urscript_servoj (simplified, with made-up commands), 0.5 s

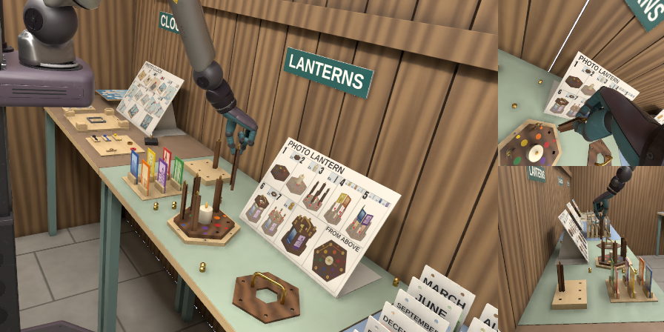R joints 47 48 25 114 14 -15 -41, 517 -175 252, 1 -2 -100, 99 -17 2, 0, tips 15 34 124, 17 53 125, 7 44 70, -10 40 62, -20 37 57. Torso joints 975. Base. Camera -48 -1111 646, 51 78 -37, 86 -49 16
servoj([0.8204, 0.8306, 0.4343, 1.9817, 0.2464, -0.2557, -0.7145])
rq_move(255)
set_thumb([0.015, 0.034, 0.124])
set_index([0.017, 0.053, 0.125])
set_middle([0.007, 0.044, 0.070])
set_ring([-0.010, 0.040, 0.062])
set_little([-0.020, 0.037, 0.057])
set_torso([0.975])
set_base([0.000, 0.000, 0.0000])

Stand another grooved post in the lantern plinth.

servoj([0.9302, 1.1618, 0.4870, 1.8490, -0.0251, -0.3312, -0.7998])
rq_move(254)
set_thumb([0.017, 0.051, 0.118])
set_index([0.019, 0.038, 0.119])
set_ring([-0.010, 0.041, 0.062])
set_little([-0.019, 0.037, 0.058])
